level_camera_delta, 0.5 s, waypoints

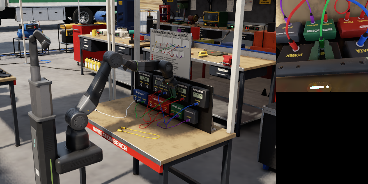R 247 672 2249, 28 94 21, -60 0 80, 12. Base. Camera 878, 0 28 96, 100 0 0

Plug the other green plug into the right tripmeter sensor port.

R501500500502500497517 B501500500
